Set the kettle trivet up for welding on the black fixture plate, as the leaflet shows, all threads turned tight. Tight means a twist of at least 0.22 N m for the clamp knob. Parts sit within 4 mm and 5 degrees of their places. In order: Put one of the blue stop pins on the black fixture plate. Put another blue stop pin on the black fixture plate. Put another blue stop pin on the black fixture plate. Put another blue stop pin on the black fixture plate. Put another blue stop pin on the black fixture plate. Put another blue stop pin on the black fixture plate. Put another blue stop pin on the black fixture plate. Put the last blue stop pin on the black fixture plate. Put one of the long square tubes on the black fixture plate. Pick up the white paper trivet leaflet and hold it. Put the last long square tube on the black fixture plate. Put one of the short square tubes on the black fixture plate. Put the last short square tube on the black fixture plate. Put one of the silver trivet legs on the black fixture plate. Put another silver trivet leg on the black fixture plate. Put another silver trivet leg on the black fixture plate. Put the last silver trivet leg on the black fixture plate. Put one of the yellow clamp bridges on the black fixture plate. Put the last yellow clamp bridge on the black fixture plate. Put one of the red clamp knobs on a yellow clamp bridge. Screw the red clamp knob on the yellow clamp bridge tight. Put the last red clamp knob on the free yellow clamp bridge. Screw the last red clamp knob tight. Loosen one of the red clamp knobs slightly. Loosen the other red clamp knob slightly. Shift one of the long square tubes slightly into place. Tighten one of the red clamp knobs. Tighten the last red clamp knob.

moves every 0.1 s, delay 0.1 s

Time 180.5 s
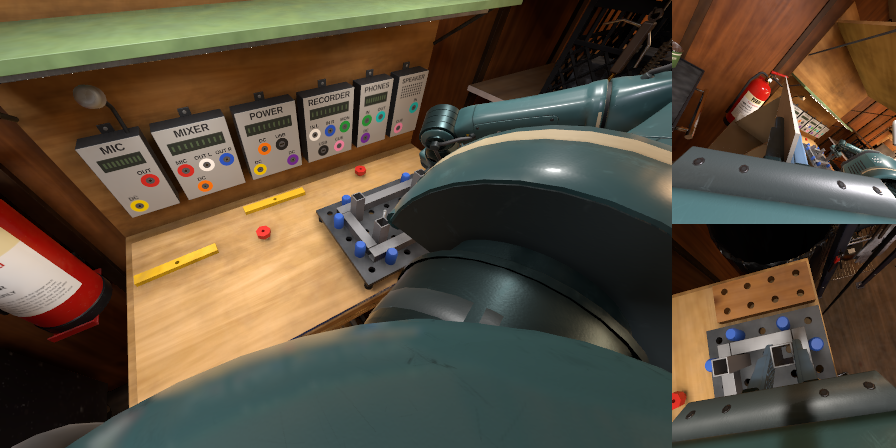C548 R567605373542588523548500412025e598525318 L360533177495500600587451504003e434509123 E451548

R501515500
R501515500
R500511499
R500505500
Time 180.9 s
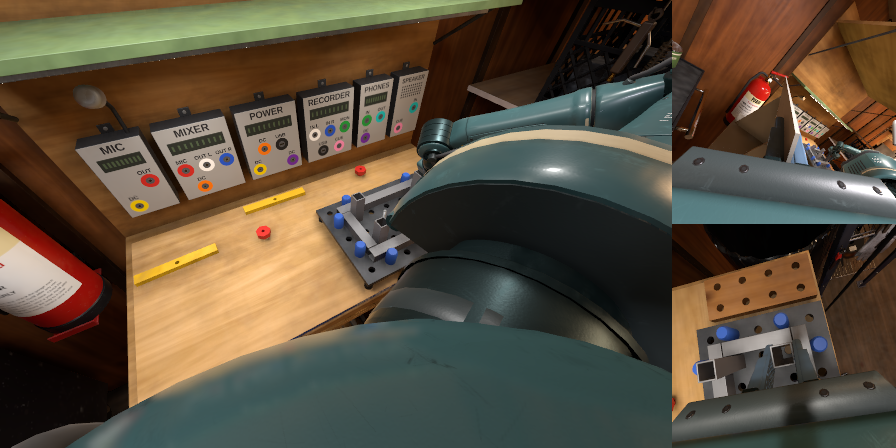C548 R567611372542588523548500412025e597526320 L360533177495500600587451504003e434509123 E451548

hold
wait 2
R501501500500500500515
hold
hold
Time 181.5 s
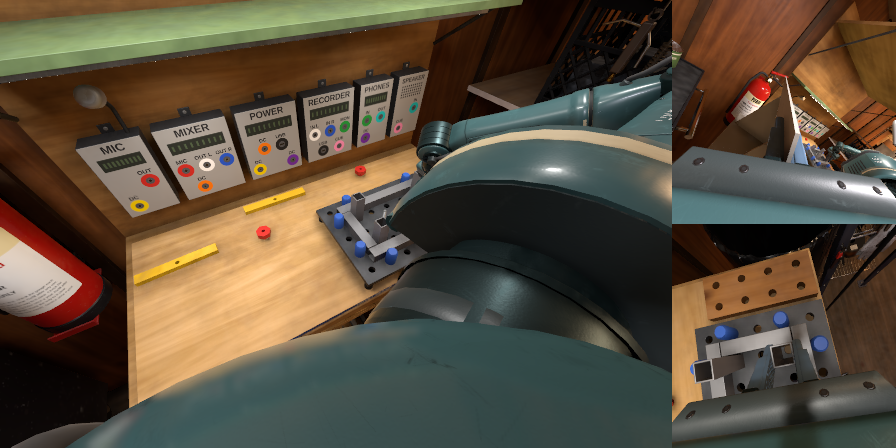C548 R567611373542588523548500412032e597526320 L360533178495500600587451504003e434509123 E451548

hold
R499499500
R499496499
R491491495499500502500
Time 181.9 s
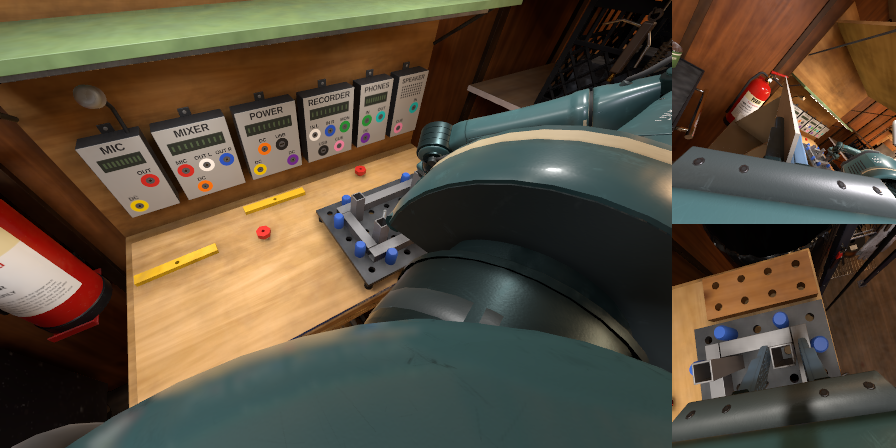C548 R567611373542588523548500412040e597526320 L360533178495500600587451504003e434509123 E451548

R477485487498499504500
R464483480496498506500
R457484476494496508500e498507504
R453486474493494509500e498509506
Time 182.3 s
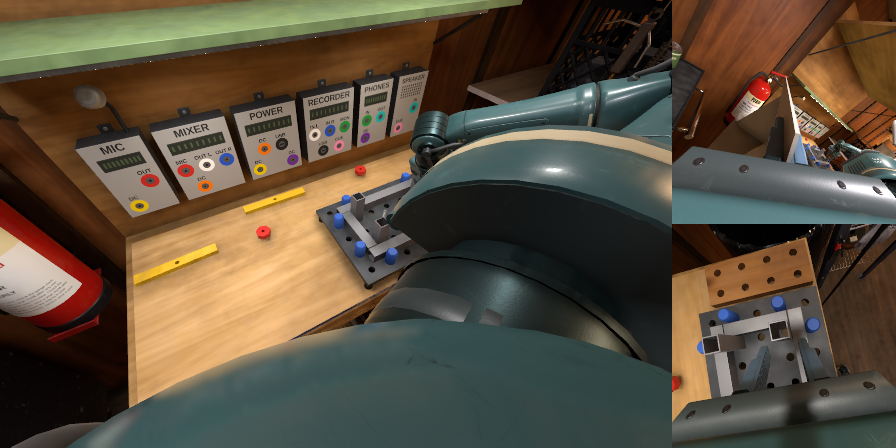C548 R558605367537590521549500413040e597526320 L360533178495500600587451504003e434509123 E451548

R451489473492492510500
R449493473491489510500
R447496474490485510500
R446499476491482510500
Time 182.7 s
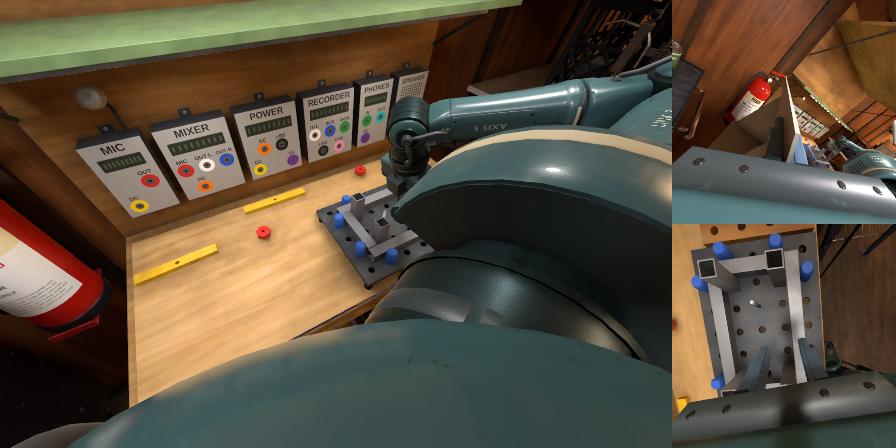C548 R536600355521597514560498420040e594530324 L360534178495500600587451504003e434509123 E451548

R445502479492480510500
R444505481492477509500
R444507483493474509500
R444509486495471509500
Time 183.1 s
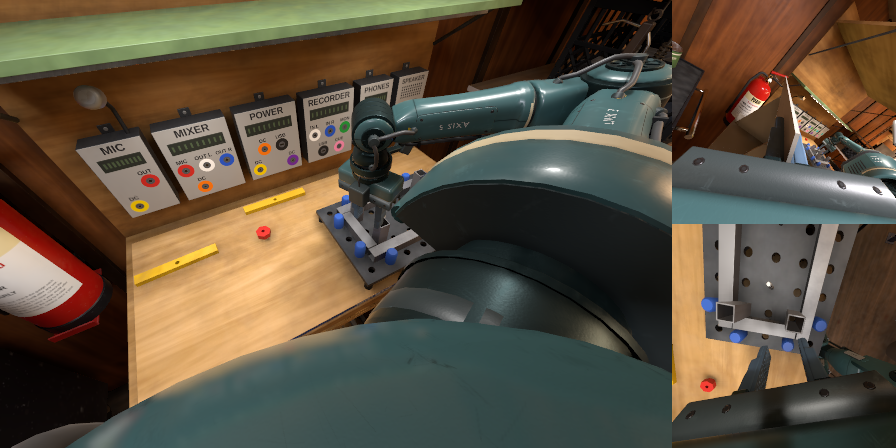C548 R512601346505600505582499443040e584535336 L360534178495500600587451504003e434509123 E451548

R443511488497468509500
R443513490498466508500e457513524
R443514492499464508500e454514520
R443513495501462508500e453516516
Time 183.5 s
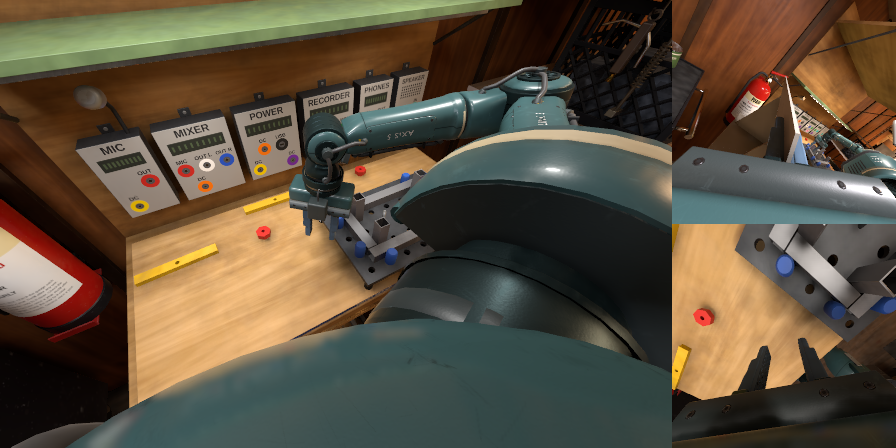C548 R483607339490599497599509494040e560543350 L360534178495500600587451504003e434509123 E451548

R443515496503460507500e450515513
R443515498504459507500
R444514499505458506500
R445514500506457506500
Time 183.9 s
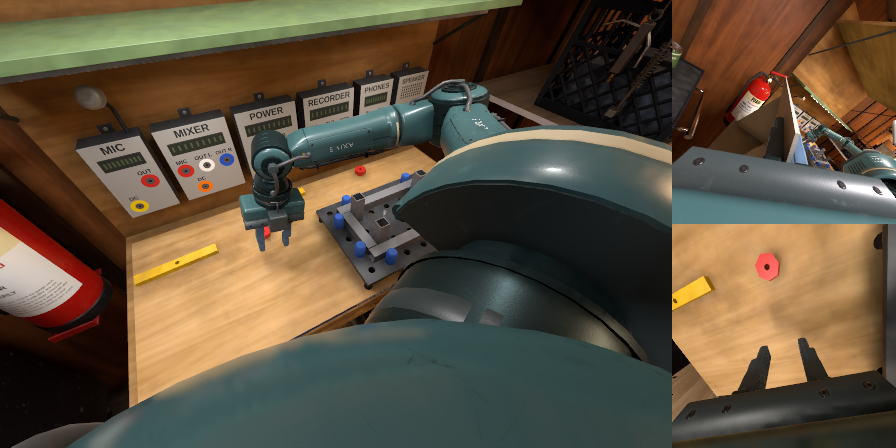C548 R458613337484598492583518553040e538550354 L360534178495500600587451504003e434509123 E451548

R445514501507457505500
R447514501507458505500
R448514502507459505500
R451513504507460504500
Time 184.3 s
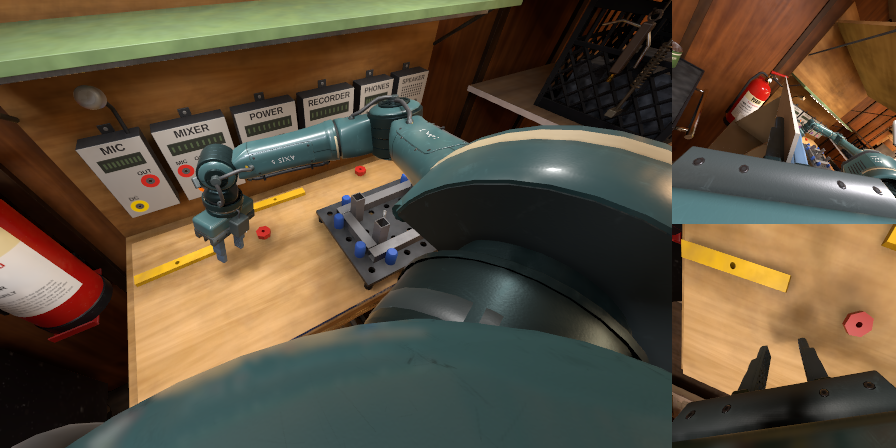C548 R436618337482598490539516591040e520553353 L360534178495500600587451504003e434509123 E451548

R454512504507462504500
R457510504506465504500
R461509505506468504500
R468508505505473503500
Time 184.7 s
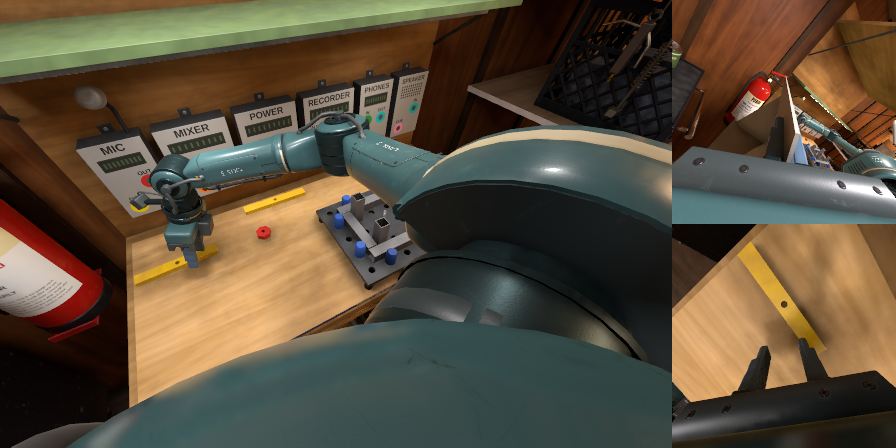C548 R413624338483598489475506597040e495557343 L360534178495500600587451504003e434509123 E451548

R475506504504478502500
R484504503503486502500
R493501502502494501500
hold
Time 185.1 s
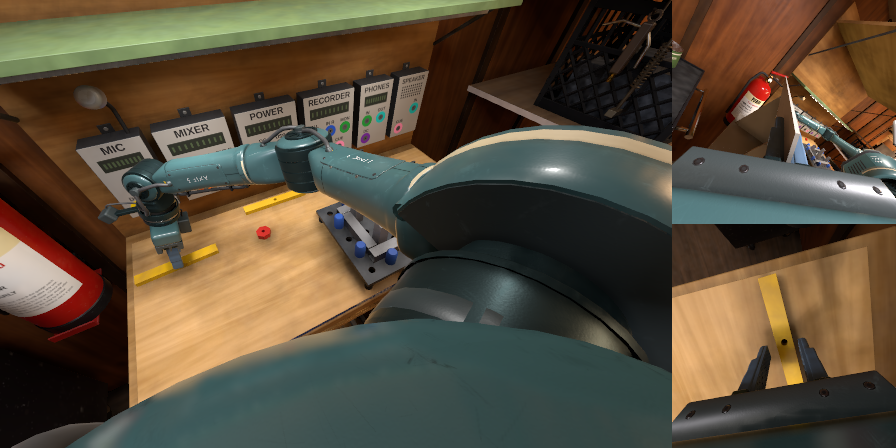C548 R404627339483598489449501586040e487557337 L360534178495500600587451504003e434509123 E451548

hold
hold
hold
R501502499
R501503499
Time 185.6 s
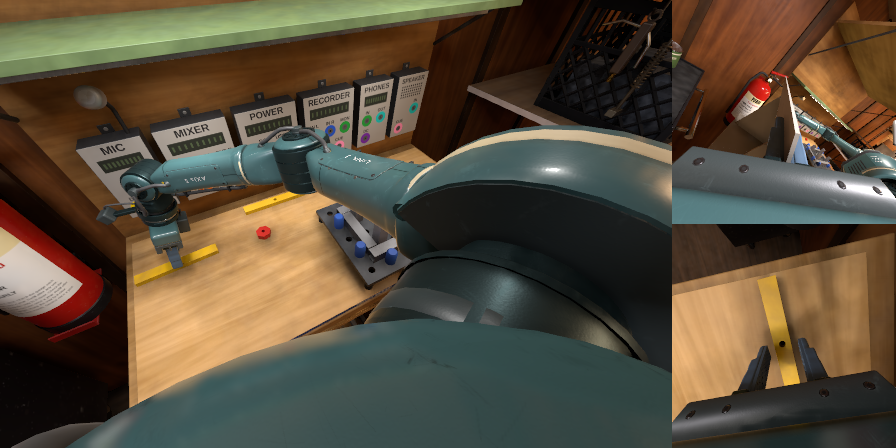C548 R404627339483598490449500586040e487557337 L360534177495500600587451504003e434509123 E451548

R501505499
R500506499
R499508499
R498508499
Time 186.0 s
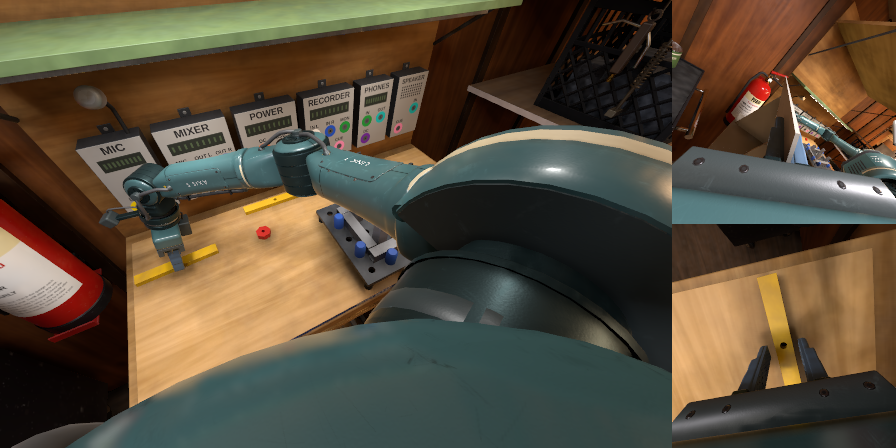C548 R404629338483598490449500586040e487558337 L360534178495500600587451504003e434509123 E451548

R499507500
R500504500500499500460
hold
hold
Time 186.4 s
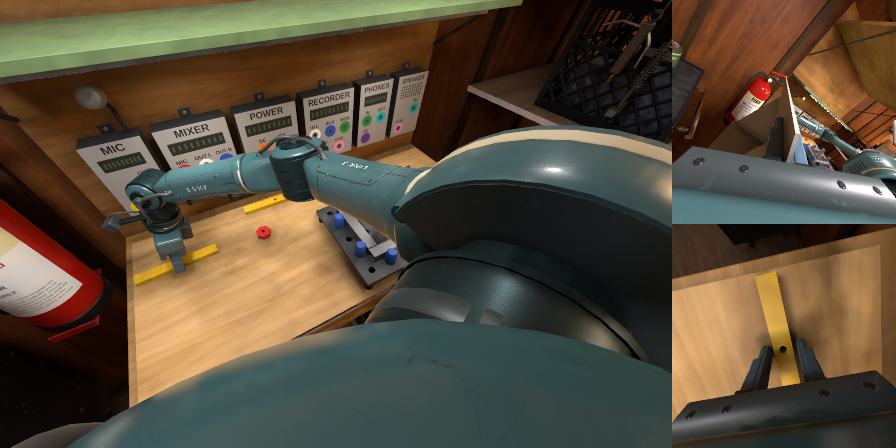C548 R403632338483598489448500585031e486560335 L360534178495500600587451504003e434509123 E451548

hold
R500499500
R500492500
R502484500500501500500
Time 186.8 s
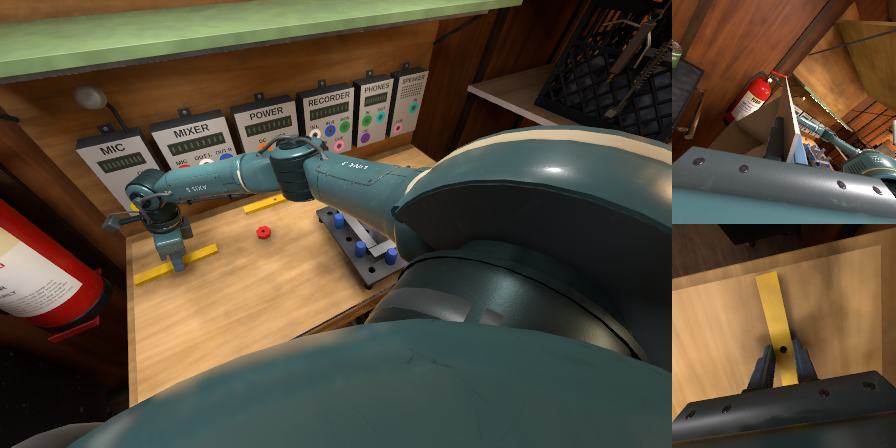C548 R404631338483598489448500585025e486559336 L360534177495500600587451504003e434509123 E451548

R515477504500505500500
R531474509500509499500
R544472513500513499500
R552472514500517498500
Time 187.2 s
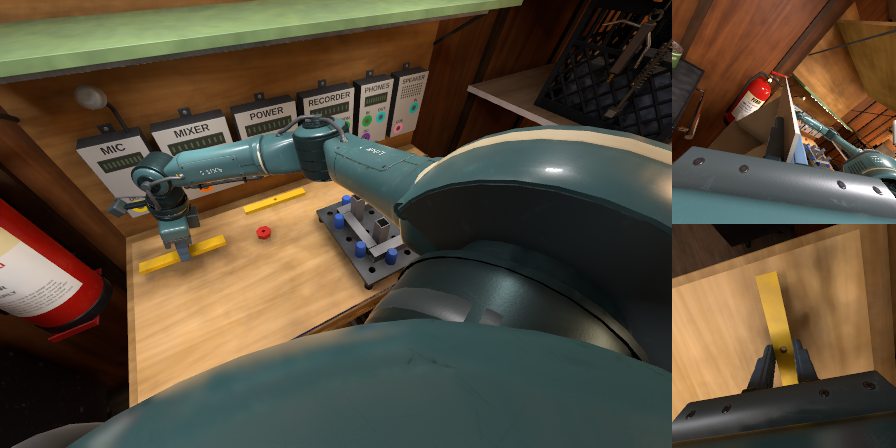C548 R412622341483598491457500590025e494555342 L360534177495500600587451504003e434509123 E451548

R556473515500520498500
R558475515501522498500e556482519
R559476516501524498500e555483513
R560477516500525498500e556484508
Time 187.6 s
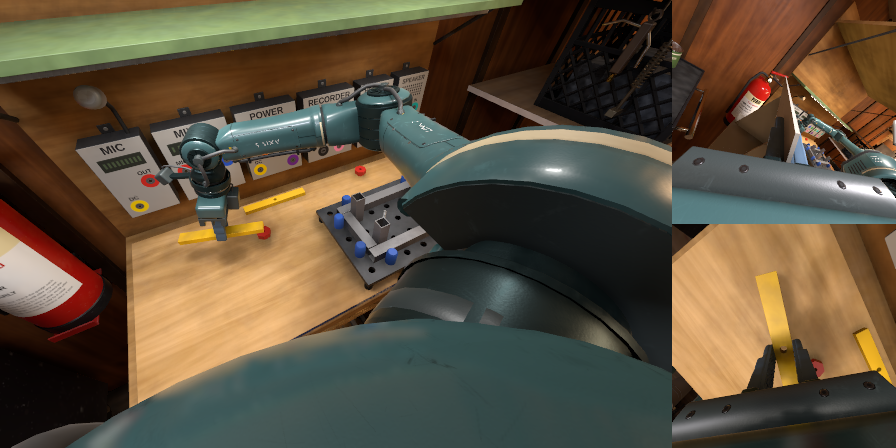C548 R437611347484599498487500599025e518548353 L360534177495500600587451504003e434509123 E451548

R560478516500526498500
R561480515501527498500
R560480515501528499500
R561482516501528500500
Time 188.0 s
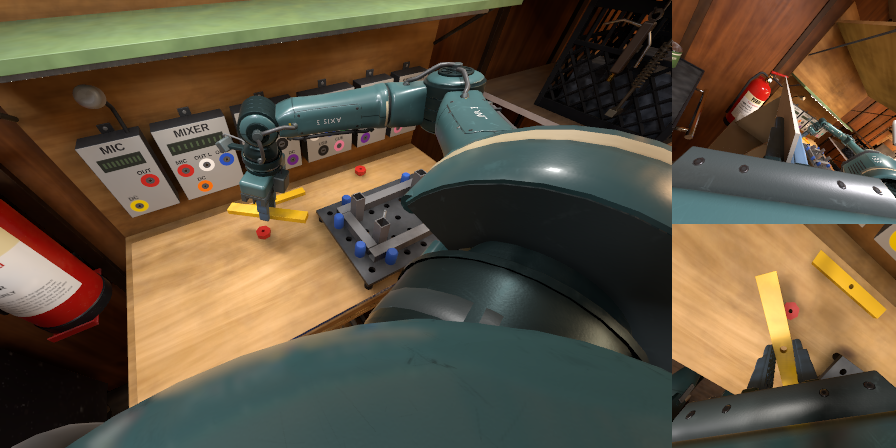C548 R463602354487599505526499597025e543542355 L360533177495500600587451504003e434509123 E451548

R562483516502527500500
R562486515502526501500
R563489514502525501500
R563493513501524501500
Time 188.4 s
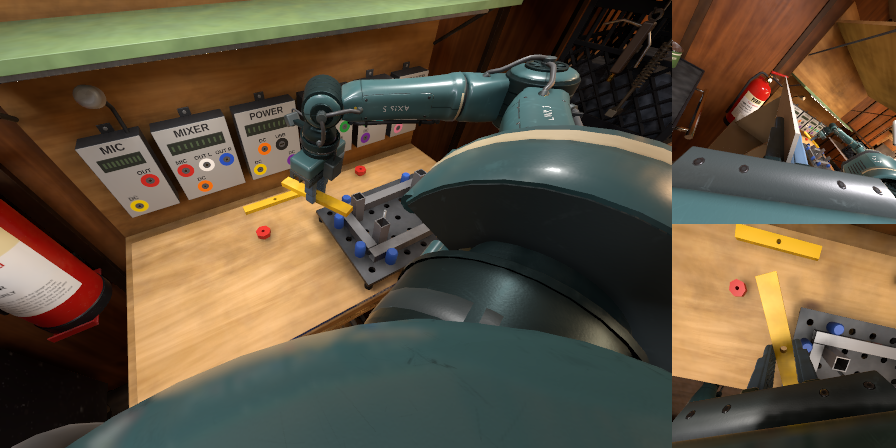C548 R490596361489599512562497578025e568538347 L360533177495500600587451505003e434509123 E451548

R562499511501521501500
R559505509502518502500
R552513506501515502500
R543520502500511501500e525495470
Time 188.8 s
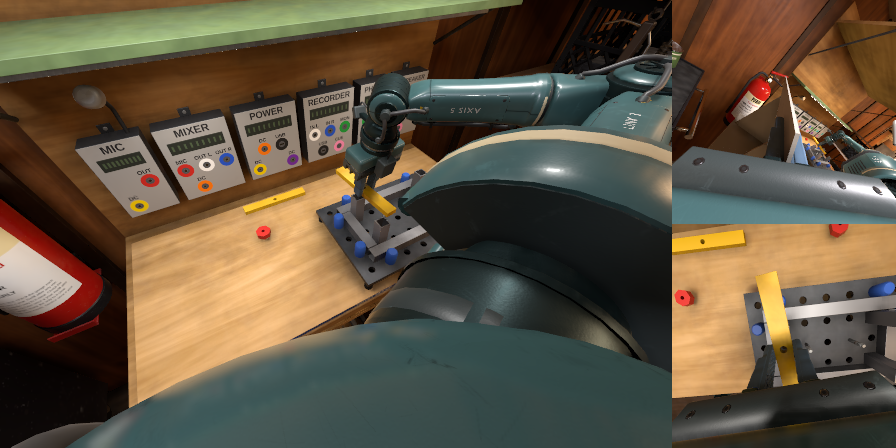C548 R519598366490598518584499554025e593532327 L360533177495500600587451504003e434509123 E451548

R529527497500506501500
R516528494499503501500
R507517495499501500500
R502504499
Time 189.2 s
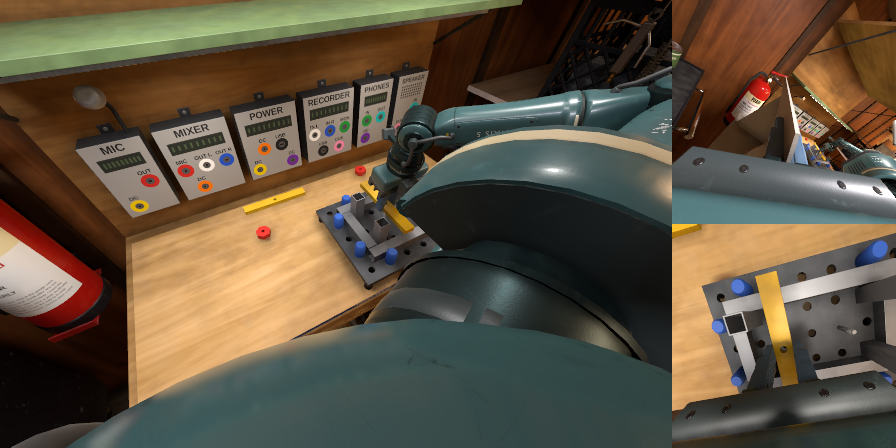C548 R528609364491598517588500548025e596531321 L360534177495500600587451504003e434509123 E451548

hold
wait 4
R500500499
R500501499
R500503499
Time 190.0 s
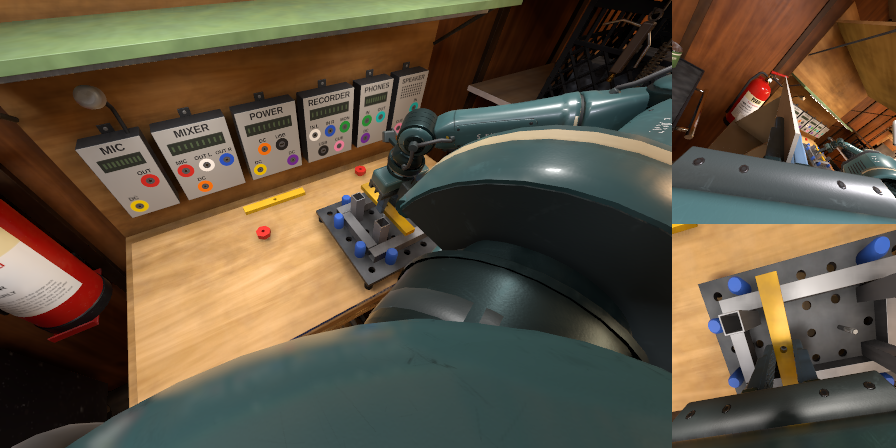C548 R528609365491598517588500548025e596531322 L360534178495500600587451504003e434509123 E451548

R500506499
R500508499
R500508499
R501509500
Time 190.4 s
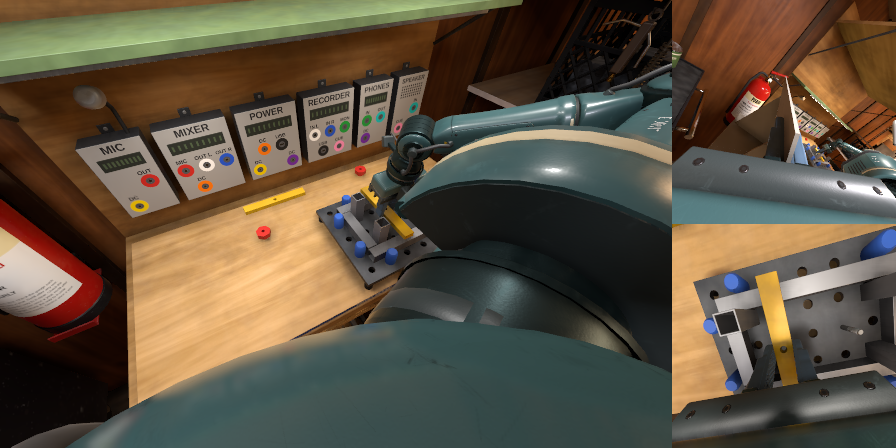C548 R528613364491598517588500548025e595531323 L360534177495500600587451504003e434509123 E451548

R500510500
R500507500
R500503500
R500500500
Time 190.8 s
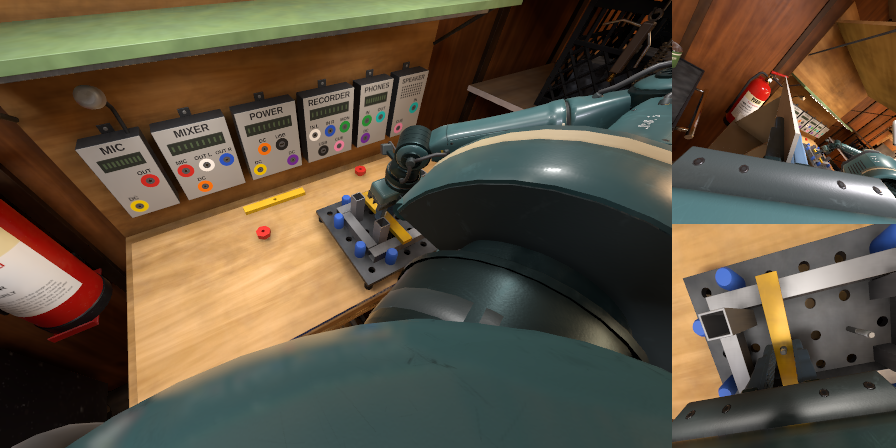C548 R528617364491598517588500548025e595532324 L360534177495500600587451504003e434509123 E451548

hold
hold
R500501499500500500513
hold
R500501500
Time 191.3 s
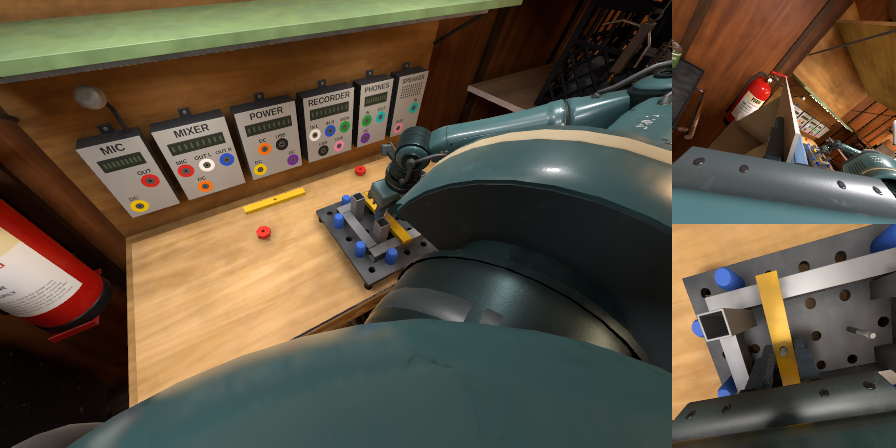C548 R528617364491598517588500548037e595532324 L360534178495500600587451504003e434509123 E451548

hold
R501499500
R501496499
R498487500500496500500
R493474503500490500500
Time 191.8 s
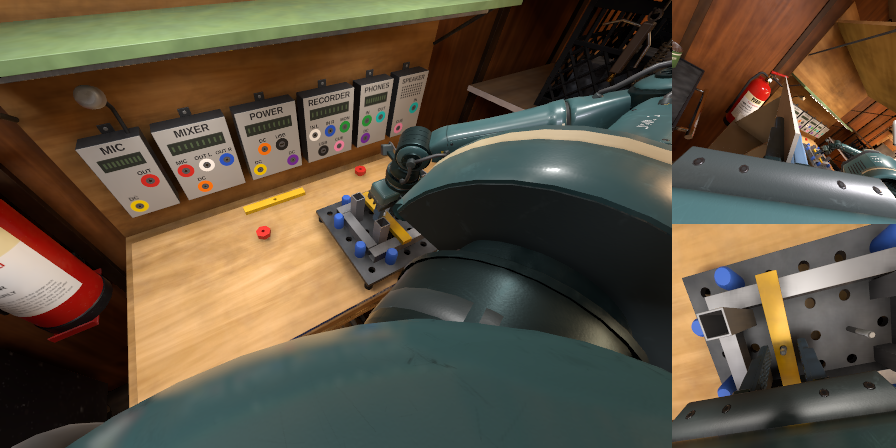C548 R528616364491598517587500549038e595531323 L360534178495500600587451504003e434509123 E451548

R486467504499483499500
R477466504499478498500
R467473506499475498540
R459483509499472497540
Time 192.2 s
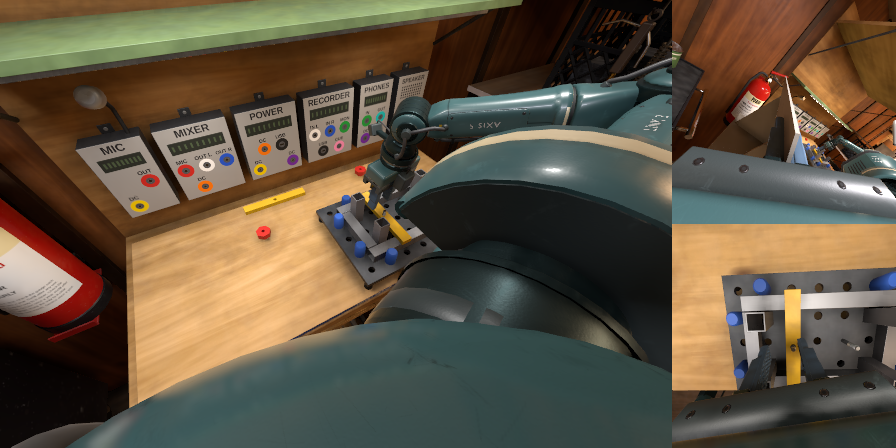C548 R520602366488598513570499571038e592532328 L360534178495500600587451504003e434509123 E451548

R453495512500470496540
R449506514500469496532
R448516515500468495500
R447522516500468495500e443512533
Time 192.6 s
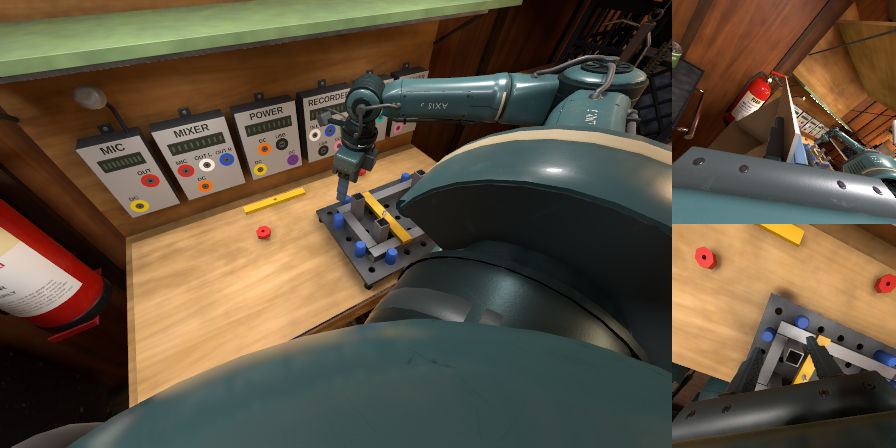C548 R501600370489599508537497593066e578537341 L360534178495500600587451504003e434509123 E451548

R448526517500469495500e441509527
R449529517500470495500e438511521
R452531516500472496500e440515514
R455530515500474497500
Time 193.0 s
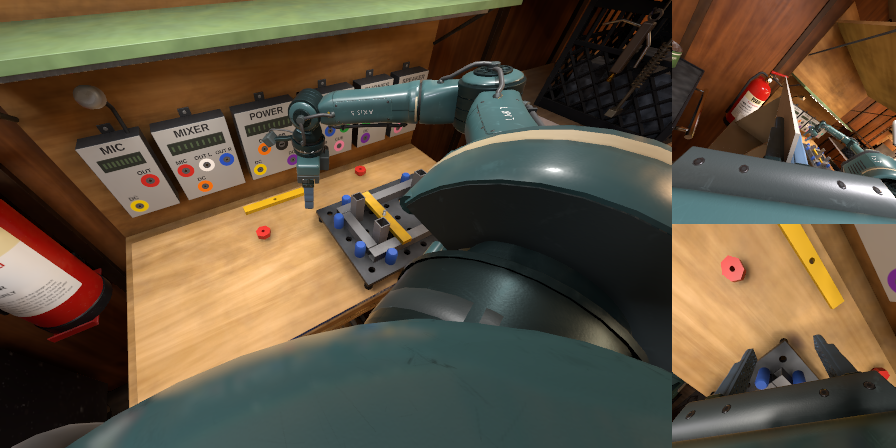C548 R475613378495600502484497599080e545544354 L360534178495500600587451504003e434509123 E451548

R461528514499478497500
R469524511499483497500
R480517508500489498500
R492507504501495500500
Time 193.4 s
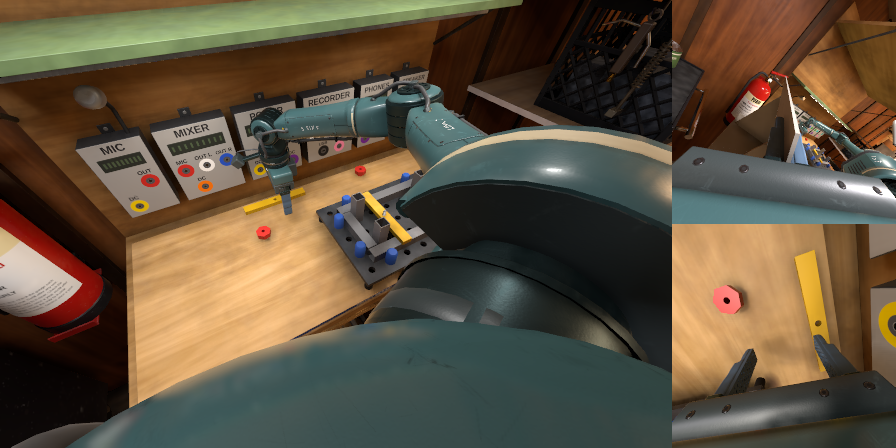C548 R460623383500600499456501590080e528549354 L360534178495500600587451504003e434509123 E451548

hold
hold
R501501501
hold
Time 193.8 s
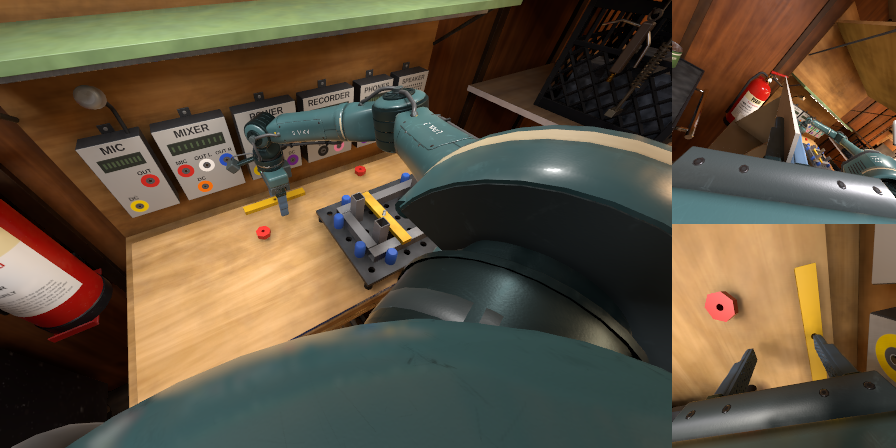C548 R458625384500600500452500588080e525550354 L360534177495500600587451504003e434509123 E451548

hold
hold
hold
R500504500
R500508500
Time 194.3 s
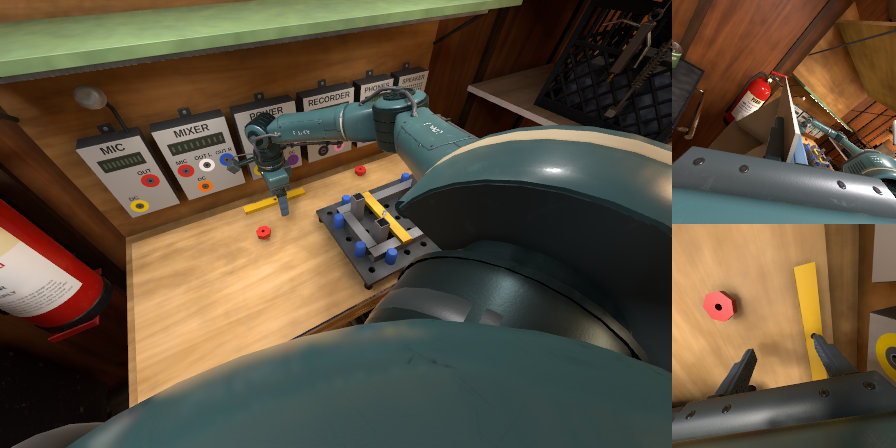C548 R458626384500600500453500588080e525550354 L360534178495500600587451504003e434509123 E451548

R500510500
R500510500
R500508500
R500505500
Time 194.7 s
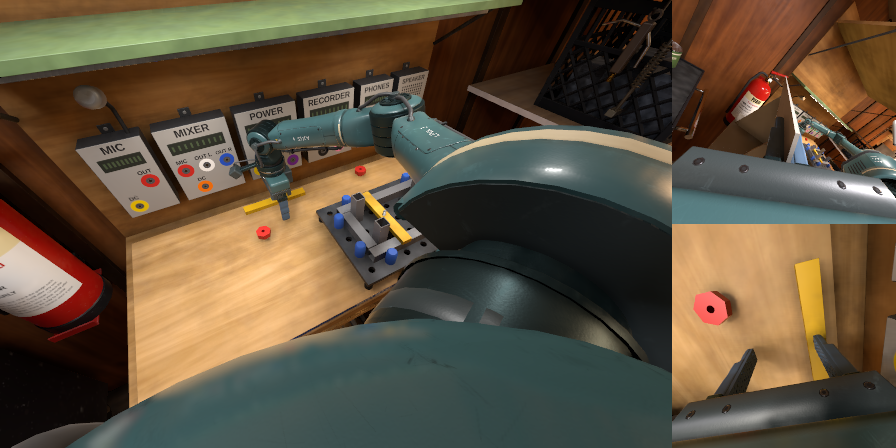C548 R458629384500600500453500588079e524552354 L360534178495500600587451504003e434509123 E451548

hold
R501504498
R503504495
R506503490
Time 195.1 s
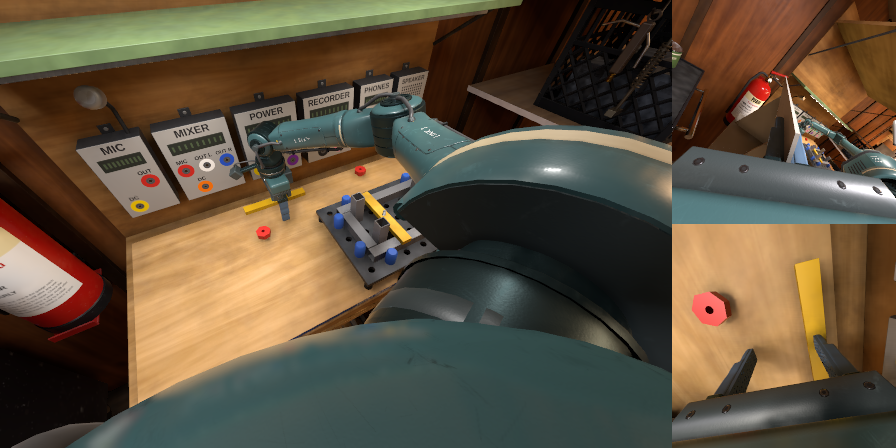C548 R458630383499600501453498588080e525552354 L360534178495500600587451504003e434509123 E451548

R508503487
R508503487
R507503487
R507503487
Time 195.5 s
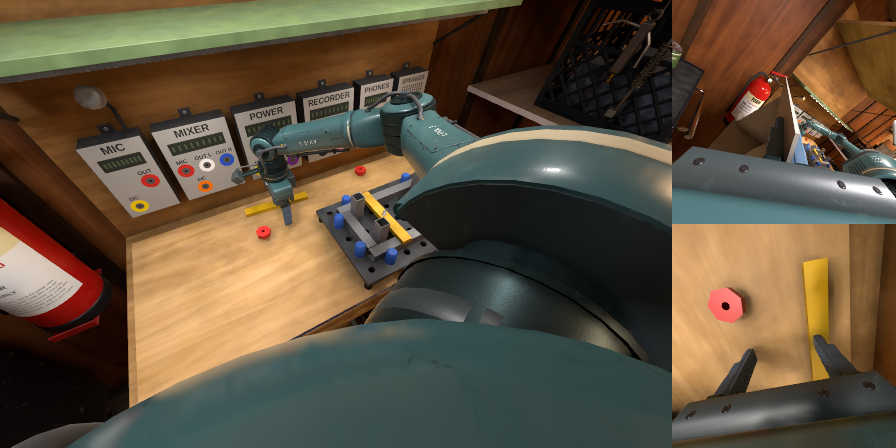C548 R460630379499600501453498588080e528551354 L360534178495500600587451504003e434509123 E451548

R508503487
R508503488
hold
hold
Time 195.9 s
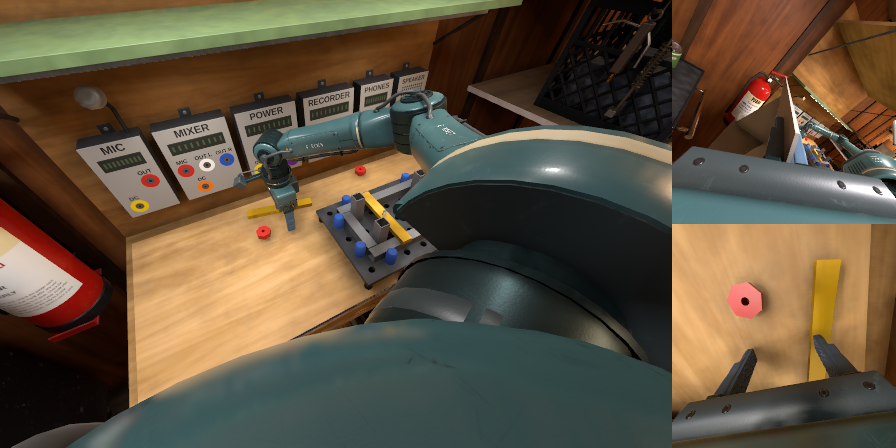C548 R463630375499600501452498588080e532551354 L360534178495500600587451504003e434509123 E451548

R502499498
R502494498
R501489500
R500487500
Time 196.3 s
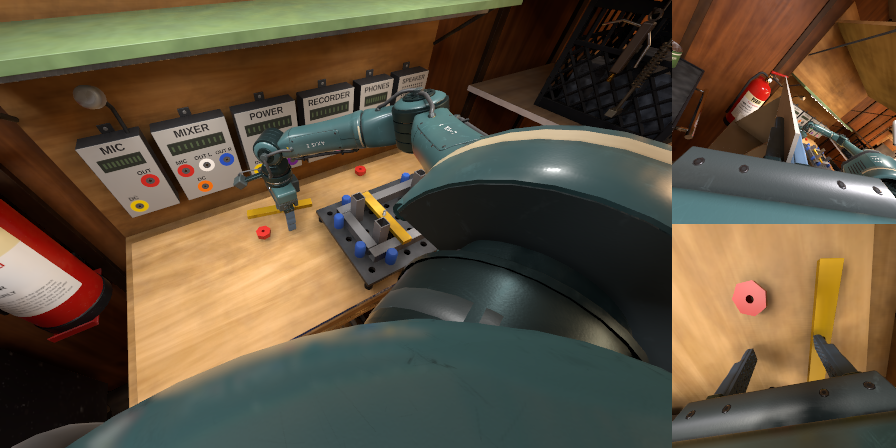C548 R463628374500600500452499588080e533550354 L360534178495500600587451504003e434509123 E451548

hold
R500498500
hold
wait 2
R495500512498506505460
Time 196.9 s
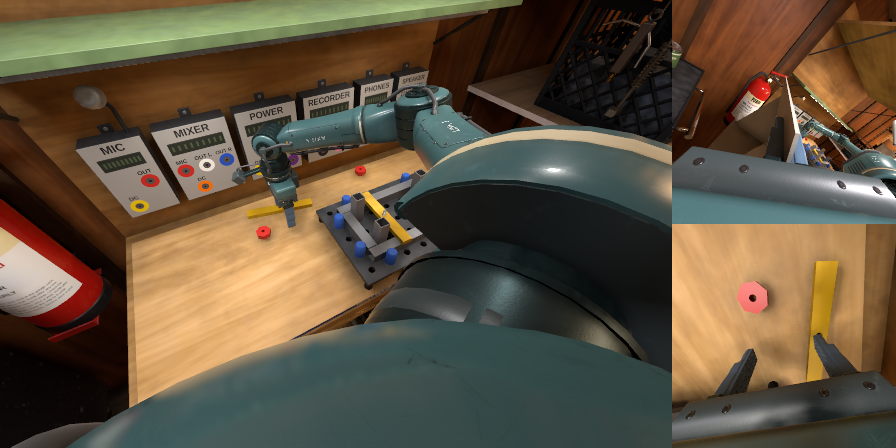C548 R463625374500600500453500588080e534549355 L360534177495500600587451504003e434509123 E451548

R489501523496512510460
R488503527495513512462
R489504525495512512500
R494502516497508507500
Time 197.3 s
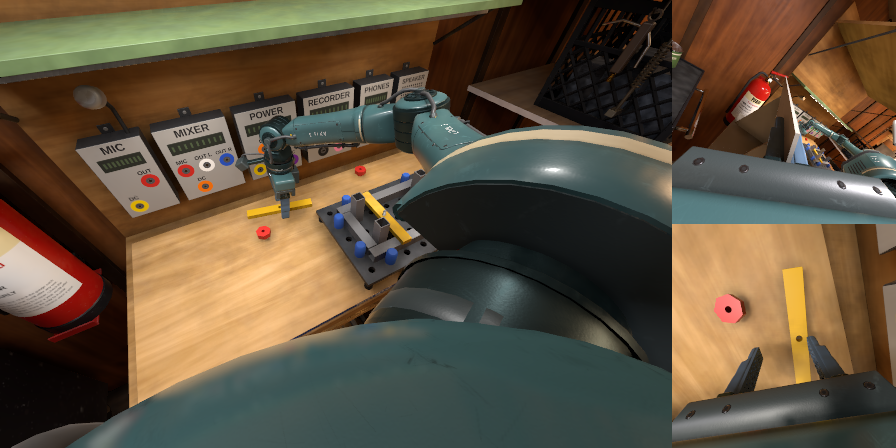C548 R459626383485599495467500595054e533552354 L360534177495500600587451504003e434509123 E451548

R498501505500503502500
hold
hold
hold
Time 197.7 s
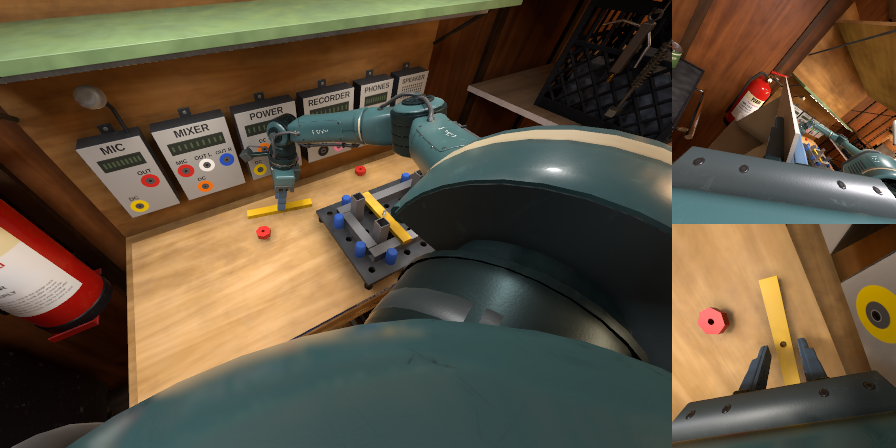C548 R458627386481598495472500596038e533552354 L360534178495500600587451504003e434509123 E451548

R500501499
R499502499
R499505499
R499507499
R499508499
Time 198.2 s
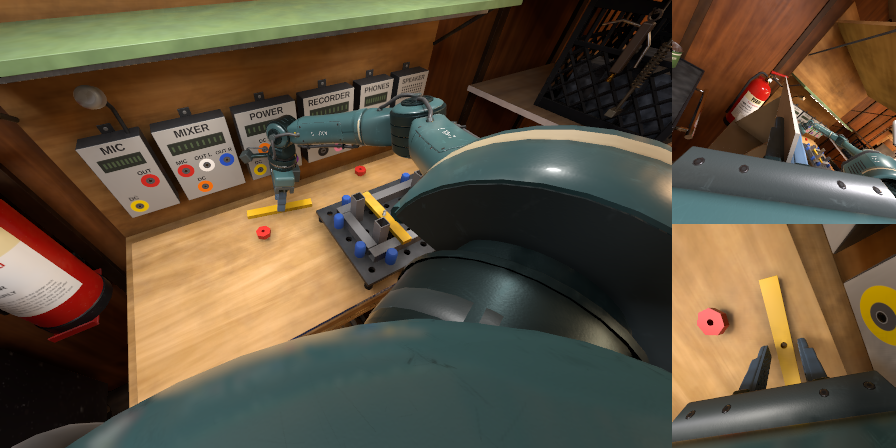C548 R458628386481598495472500596038e532553354 L360534178495500600587451504003e434509123 E451548

R498508500
R499506500
R500504500500500500462
R500502500
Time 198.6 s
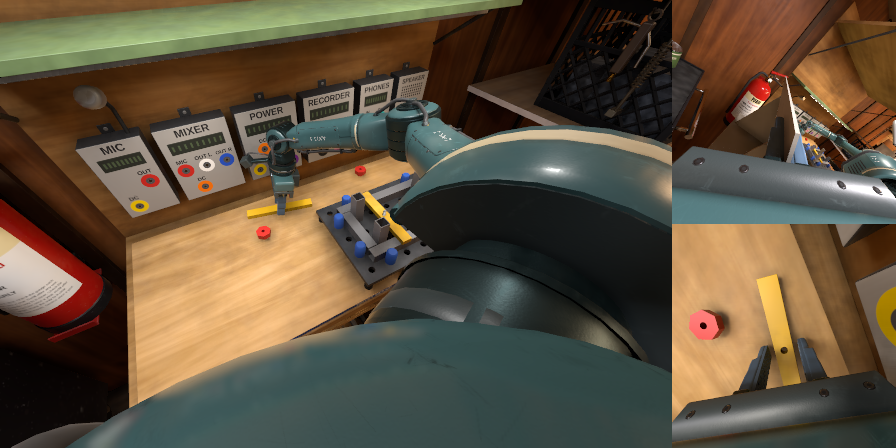C548 R457631385481598495472500596038e531554353 L360534178495500600587451504003e434509123 E451548

hold
hold
hold
hold
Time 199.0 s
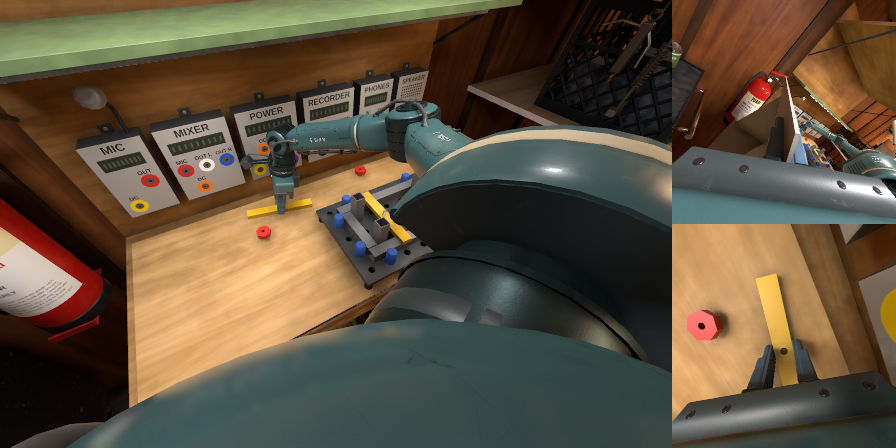C548 R457631385481598495472500596025e531554353 L360534178495500600587451504003e434509123 E451548

R500498500
R502492500
R505484501500501500500
R516474502500505498500
R529467501500509495500
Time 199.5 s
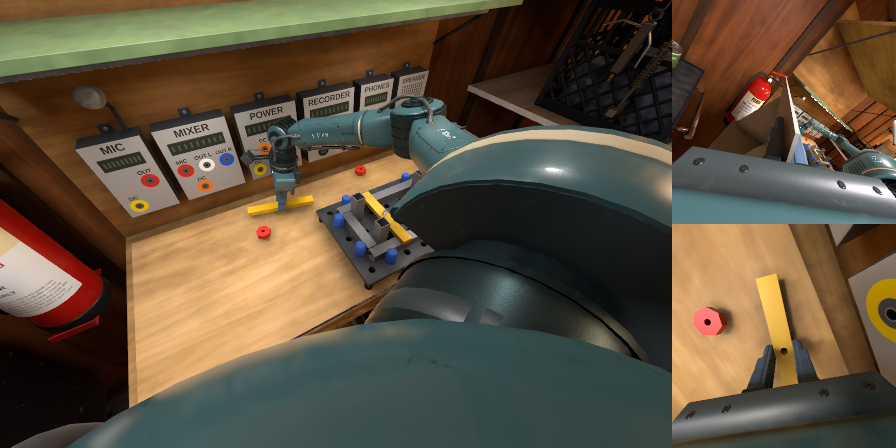C548 R459627385481598495474500596025e533553354 L360534177495500600587451504003e434509123 E451548

R542464501500513492500
R550466499501517492500
R556470498502521493500
R559475496502524495500
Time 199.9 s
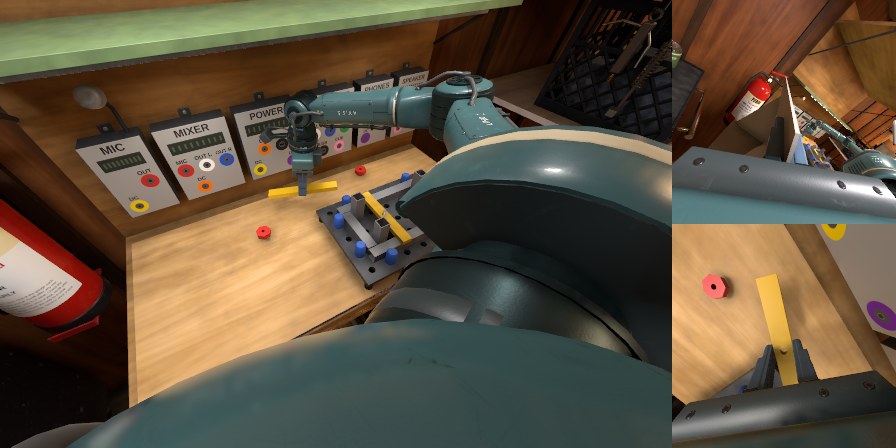C548 R481611386493600500500500600025e553543353 L360534177495500600587451505003e434509123 E451548

R560481495503527498500
R562486494503528499500
R563491493503529501500
R562494491503529503500
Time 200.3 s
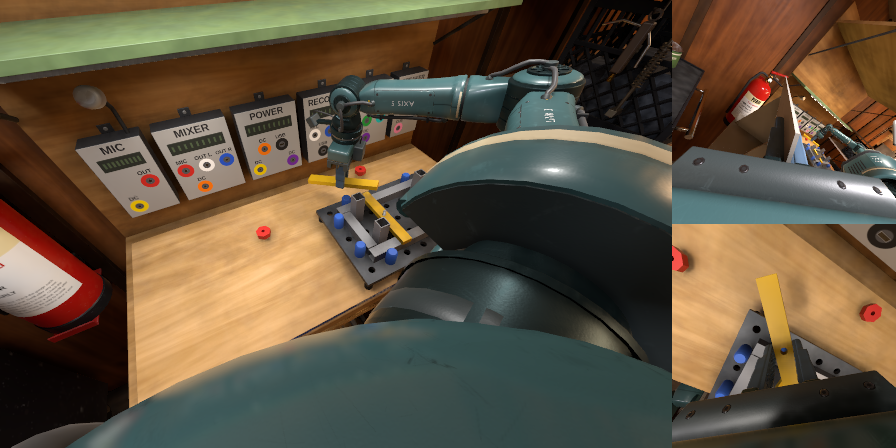C548 R508605383495600508542495591025e576538342 L360534177495500600587451505003e434509123 E451548

R561497490503528504500
R560500490503527504500e542488459
R557504490502525505500e536492458
R551506491501522506500e529491460
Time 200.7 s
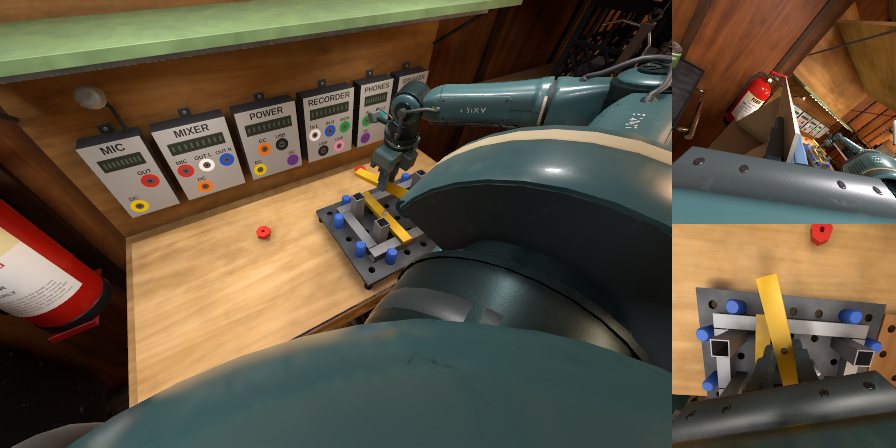C548 R532605380494599514572495569025e591533329 L360534177495500600587451505003e434509123 E451548

R543508492501518505500e520491468
R534508494501514503500e514494475
R519504496501508502500
hold
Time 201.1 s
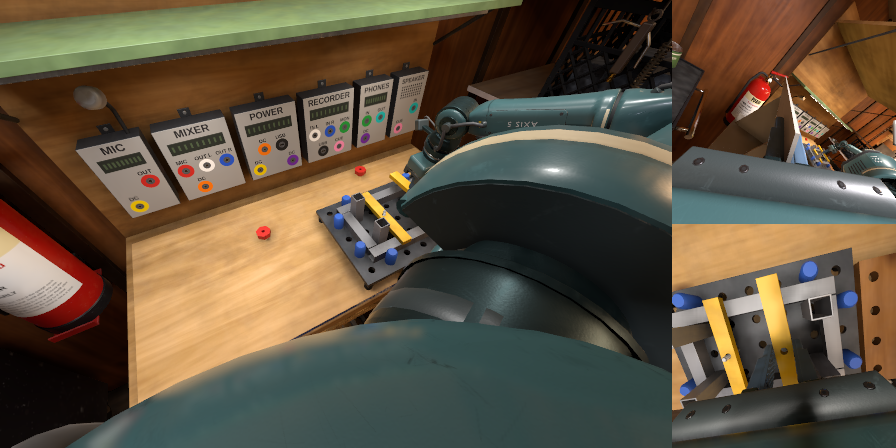C548 R549609377491598517587500549025e601530314 L360534178495500600587451504003e434509123 E451548

hold
hold
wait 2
R500499500
hold
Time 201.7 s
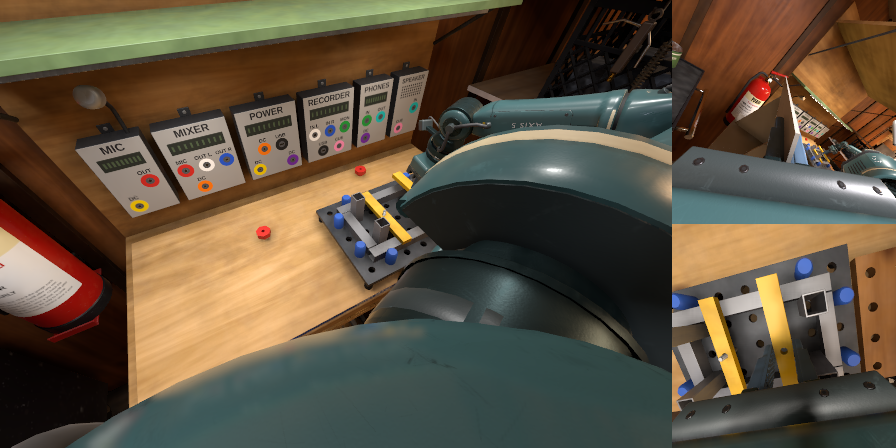C548 R549609377490598518588500548025e601529313 L360533177495500600587451504003e434509123 E451548

hold
R500500500
R500501501
R500503501
R500505500
